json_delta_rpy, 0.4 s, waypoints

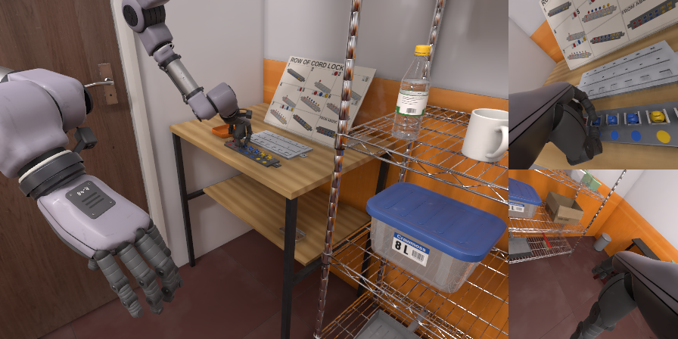R 167 -269 969, 0 0 -100, 100 0 0, 96, tips 15 -12 123, 26 105 124, 5 106 125, -16 106 122, -40 102 103. L 8 478 825, 1 0 -100, 0 -100 0, 2, tips 16 -34 108, 22 -59 111, 5 -43 74, -11 -40 66, -27 -38 59. Base. Camera 423 -503 1273, -32 83 -45, 94 35 -1

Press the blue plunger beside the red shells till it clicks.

{"right": {"position": {"x": 0.0, "y": -1.4, "z": 0.4}, "rotation": {"roll": 0.3, "pitch": -0.2, "yaw": 0.0}, "thumb": {"thumb_x": 0.0, "thumb_y": 0.1, "thumb_z": 0.0}, "index": {"index_x": 0.0, "index_y": -0.1, "index_z": 0.0}}, "left": {"position": {"x": -0.9, "y": -4.3, "z": 0.5}, "rotation": {"roll": 0.1, "pitch": 0.3, "yaw": -0.2}, "grip": 0.07, "thumb": {"thumb_x": -0.1, "thumb_y": 0.7, "thumb_z": 0.0}, "index": {"index_x": 0.8, "index_y": -8.3, "index_z": 6.0}, "middle": {"middle_x": 0.0, "middle_y": 0.0, "middle_z": 0.1}, "ring": {"ring_x": -0.1, "ring_y": -0.4, "ring_z": 0.1}, "little": {"little_x": -0.2, "little_y": 0.3, "little_z": -0.7}}, "base": {"forward": -0.2, "left": 0.2, "turn_left": 0.0}}
